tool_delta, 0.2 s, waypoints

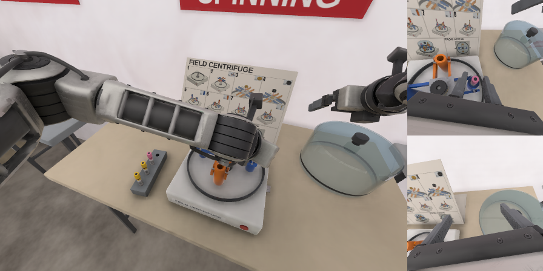R 361 254 369, 13 70 70, 98 0 -18, 110. L 138 317 288, 46 70 54, 76 1 -66, 34. Base. Head -1 44. Camera 491, 0 69 72, 100 0 0

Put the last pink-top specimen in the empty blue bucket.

R500500500 L504500496 B500500500 E500499
